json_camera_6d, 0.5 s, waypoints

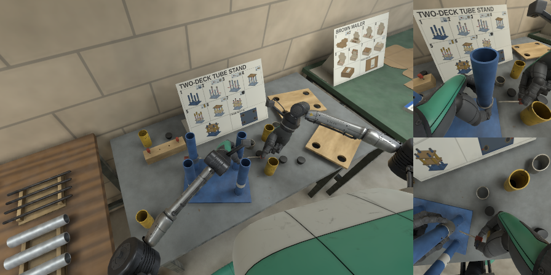R 229 72 789, -51 86 -6, 9 12 99, 2, tips 17 34 124, 16 57 126, 7 45 62, -10 43 56, -22 42 51. L 123 75 786, 56 42 71, 28 71 -64, 36, tips 15 -20 124, 23 -71 125, 6 -71 125, -10 -43 56, -22 -42 51. Base. Camera 770, -4 -61 -79
{"right": {"position": [0.229, 0.072, 0.789], "rotation": [-0.857, -0.497, 0.138, 0.091, 0.118, 0.989], "gripper": 0.002, "thumb": [0.017, 0.034, 0.124], "index": [0.016, 0.057, 0.126], "middle": [0.007, 0.045, 0.062], "ring": [-0.010, 0.043, 0.056], "little": [-0.022, 0.042, 0.051]}, "left": {"position": [0.123, 0.075, 0.786], "rotation": [0.775, -0.566, -0.282, 0.285, 0.710, -0.644], "gripper": 0.036, "thumb": [0.015, -0.020, 0.124], "index": [0.023, -0.071, 0.125], "middle": [0.006, -0.071, 0.125], "ring": [-0.010, -0.043, 0.056], "little": [-0.022, -0.042, 0.051]}, "base": [0.000, 0.000, 0.000]}

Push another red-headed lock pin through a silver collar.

{"right": {"position": [0.222, 0.071, 0.791], "rotation": [-0.859, -0.509, 0.057, -0.007, 0.123, 0.992], "gripper": 0.000, "thumb": [0.017, 0.044, 0.121], "index": [0.017, 0.045, 0.122], "middle": [0.007, 0.045, 0.063], "ring": [-0.010, 0.043, 0.056], "little": [-0.021, 0.042, 0.050]}, "left": {"position": [0.123, 0.074, 0.786], "rotation": [0.772, -0.568, -0.286, 0.292, 0.717, -0.633], "gripper": 0.022, "thumb": [0.016, -0.035, 0.121], "index": [0.022, -0.063, 0.124], "middle": [0.006, -0.065, 0.123], "ring": [-0.010, -0.043, 0.056], "little": [-0.022, -0.042, 0.051]}, "base": [0.000, -0.001, 0.000]}
